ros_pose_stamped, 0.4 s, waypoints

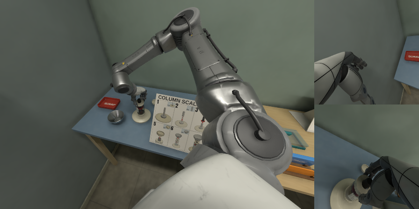R 582 -285 144, 0 1 -100, 30 -95 -1, 49, tips 13 18 134, 26 83 135, 8 83 135, -11 46 61. L 642 207 473, 0 0 -100, -100 0 0, 104, tips 9 10 133, 25 -112 135, 6 -113 135, -11 -113 131. Base. Head -39 44. Camera 119 -52 613, 55 -46 -70, -64 -77 0
right_pose: {position: {x: 0.5823, y: -0.2851, z: 0.1441}, orientation: {x: -0.989, y: -0.150, z: 0.001, w: 0.003}}
right_gripper: {position: 0.0488}
right_thumb: {thumb_x: 0.0132, thumb_y: 0.0178, thumb_z: 0.1340}
right_index: {index_x: 0.0265, index_y: 0.0828, index_z: 0.1354}
right_middle: {middle_x: 0.0075, middle_y: 0.0828, middle_z: 0.1349}
right_ring: {ring_x: -0.0107, ring_y: 0.0456, ring_z: 0.0607}
left_pose: {position: {x: 0.6422, y: 0.2069, z: 0.4727}, orientation: {x: 0.707, y: -0.707, z: -0.001, w: 0.001}}
left_gripper: {position: 0.1037}
left_thumb: {thumb_x: 0.0088, thumb_y: 0.0100, thumb_z: 0.1331}
left_index: {index_x: 0.0249, index_y: -0.1125, index_z: 0.1348}
left_middle: {middle_x: 0.0065, middle_y: -0.1126, middle_z: 0.1353}
left_ring: {ring_x: -0.0113, ring_y: -0.1132, ring_z: 0.1313}
base: {forward: 0.0000, left: 0.0000, turn_left: 0.000}
head: {pan: -0.689, tilt: 0.768}

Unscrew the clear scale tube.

right_pose: {position: {x: 0.5827, y: -0.2848, z: 0.1448}, orientation: {x: -0.818, y: -0.576, z: -0.001, w: 0.003}}
right_gripper: {position: 0.0338}
right_thumb: {thumb_x: 0.0182, thumb_y: 0.0665, thumb_z: 0.1158}
right_index: {index_x: 0.0231, index_y: 0.0558, index_z: 0.1284}
right_middle: {middle_x: 0.0064, middle_y: 0.0578, middle_z: 0.1260}
right_ring: {ring_x: -0.0107, ring_y: 0.0463, ring_z: 0.0601}
left_pose: {position: {x: 0.6424, y: 0.2059, z: 0.4730}, orientation: {x: 0.707, y: -0.707, z: 0.000, w: 0.000}}
base: {forward: 0.0001, left: 0.0001, turn_left: 0.001}
